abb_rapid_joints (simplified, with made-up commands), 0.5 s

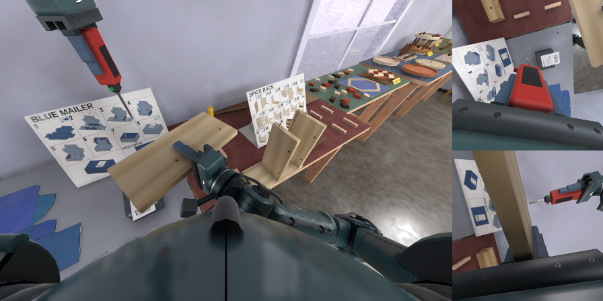R joints 27 19 -69 134 -20 -47 137, 349 110 1132, 65 76 1, 0 -1 100, 16. L joints 126 44 -104 77 112 -107 126, 494 294 1271, 0 0 -100, -100 -6 0, 42. Torso joints 479. Base. Head 0 49. Camera 108 0 1404, 66 0 -75, 0 -100 0
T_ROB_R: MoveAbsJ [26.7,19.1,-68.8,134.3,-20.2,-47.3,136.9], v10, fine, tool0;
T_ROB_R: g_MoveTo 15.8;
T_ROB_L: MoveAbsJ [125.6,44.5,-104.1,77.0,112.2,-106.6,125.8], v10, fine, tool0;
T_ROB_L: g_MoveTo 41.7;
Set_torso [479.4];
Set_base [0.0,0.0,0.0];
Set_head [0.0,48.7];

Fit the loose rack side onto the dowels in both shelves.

T_ROB_R: MoveAbsJ [26.7,19.3,-68.7,134.4,-20.3,-47.1,136.9], v100, fine, tool0;
T_ROB_R: g_MoveTo 0.0;
T_ROB_L: MoveAbsJ [125.6,44.3,-104.1,76.9,112.2,-106.6,125.9], v150, fine, tool0;
T_ROB_L: g_MoveTo 31.7;
Set_base [10.3,-28.6,-2.2];
Set_head [-0.1,48.6];
